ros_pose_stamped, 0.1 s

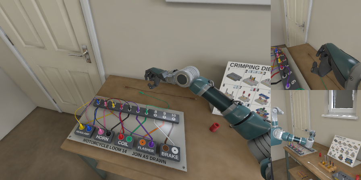R 617 75 1020, -1 52 -85, 80 51 31, 12, tips 17 28 106, 18 66 108, 6 44 74, -10 40 66, -22 39 60. Base. Camera 134 17 1430, 70 18 -69, 24 -97 0
pose: {position: {x: 0.6173, y: 0.0750, z: 1.0203}, orientation: {x: -0.431, y: -0.861, z: -0.240, w: 0.125}}
gripper: {position: 0.0115}
thumb: {thumb_x: 0.0172, thumb_y: 0.0282, thumb_z: 0.1064}
index: {index_x: 0.0176, index_y: 0.0658, index_z: 0.1076}
middle: {middle_x: 0.0064, middle_y: 0.0435, middle_z: 0.0742}
ring: {ring_x: -0.0100, ring_y: 0.0400, ring_z: 0.0659}
little: {little_x: -0.0216, little_y: 0.0388, little_z: 0.0595}
base: {forward: 0.0000, left: 0.0000, turn_left: 0.000}

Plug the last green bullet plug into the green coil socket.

pose: {position: {x: 0.6293, y: 0.0788, z: 1.0192}, orientation: {x: -0.506, y: -0.815, z: -0.247, w: 0.136}}
gripper: {position: 0.0114}
thumb: {thumb_x: 0.0173, thumb_y: 0.0280, thumb_z: 0.1064}
index: {index_x: 0.0177, index_y: 0.0658, index_z: 0.1075}
middle: {middle_x: 0.0064, middle_y: 0.0437, middle_z: 0.0737}
ring: {ring_x: -0.0101, ring_y: 0.0399, ring_z: 0.0659}
little: {little_x: -0.0212, little_y: 0.0393, little_z: 0.0591}
